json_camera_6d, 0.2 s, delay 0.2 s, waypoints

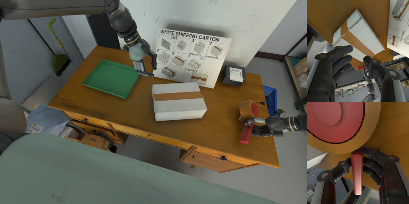R 495 127 690, -52 22 83, 70 66 27, 16, tips 0 -18 145, 23 17 146, 0 15 146, -23 14 146. L -10 -147 612, 43 57 70, 61 -76 24, 23, tips 0 21 145, 23 -19 147, 0 -20 146, -23 -20 146. Base. Head 15 57. Camera 701, 0 -54 -84
{"right": {"position": [0.495, 0.127, 0.690], "rotation": [0.488, -0.720, 0.493, 0.703, 0.659, 0.268], "gripper": 0.016, "thumb": [0.000, -0.018, 0.145], "index": [0.023, 0.017, 0.146], "middle": [0.000, 0.015, 0.146], "ring": [-0.023, 0.014, 0.146]}, "left": {"position": [-0.010, -0.147, 0.612], "rotation": [-0.668, -0.328, 0.668, 0.610, -0.755, 0.239], "gripper": 0.023, "thumb": [0.000, 0.021, 0.145], "index": [0.023, -0.019, 0.147], "middle": [0.000, -0.020, 0.146], "ring": [-0.023, -0.020, 0.146]}, "base": [0.000, 0.000, 0.000], "head": [0.268, 0.999]}

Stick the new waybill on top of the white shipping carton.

{"right": {"position": [0.511, 0.128, 0.693], "rotation": [0.288, -0.766, 0.575, 0.921, 0.387, 0.054], "gripper": 0.001, "thumb": [0.000, 0.009, 0.131], "index": [0.023, -0.004, 0.137], "middle": [0.000, -0.003, 0.138], "ring": [-0.023, 0.000, 0.140]}, "left": {"position": [0.013, -0.072, 0.619], "rotation": [-0.291, -0.722, 0.627, 0.874, -0.468, -0.133], "gripper": 0.012, "thumb": [0.000, 0.010, 0.141], "index": [0.023, -0.013, 0.144], "middle": [0.000, -0.015, 0.145], "ring": [-0.023, -0.015, 0.145]}, "base": [0.000, 0.000, 0.000], "head": [0.266, 0.998]}
